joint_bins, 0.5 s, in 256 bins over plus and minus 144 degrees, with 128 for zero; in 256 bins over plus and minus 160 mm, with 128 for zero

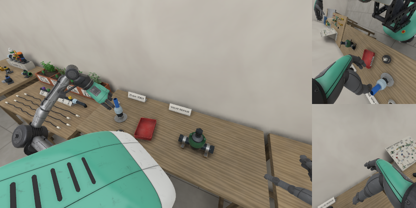R joints 6 45 52 138 -105 67 -114, 440 -332 316, 61 70 -37, 79 -54 28, 96, tips 15 -12 123, 21 106 124, 4 106 125, -13 107 122, -28 104 102. L joints 121 102 -71 115 118 -100 -76, 353 419 248, 41 28 -87, -4 96 29, 58, tips 15 -10 124, 23 -84 125, 6 -84 125, -10 -40 66, -21 -39 60. Torso joints 192. Base. Camera 80 -144 748, 57 46 -68, 60 -80 -4

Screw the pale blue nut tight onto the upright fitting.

128 128 128 128 128 128 128 255 128 128 128 128 128 128 128 128 128 128 128 128 128 128 128 128 128 128 128 128 128 128 155 128 128 128 128 128 128 128 128 128 128 128 128 128 128 128 128 128 128 128
